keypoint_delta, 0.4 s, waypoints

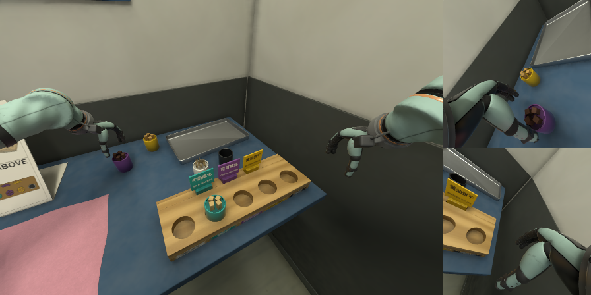R 286 271 294, 0 100 0, 5 0 100, 70, tips 12 -2 104, 18 80 105, 4 81 106. L -362 312 425, 0 100 0, -5 0 -100, 70, tips 12 2 105, 18 -80 106, 3 -80 105. Base. Camera 412, -1 61 80, 100 2 0

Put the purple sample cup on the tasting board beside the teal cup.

R500500500500500505500500496t500500500i500500500m500501500 L500509500503501506502501495t500496500i500504500m500505500 B500500500
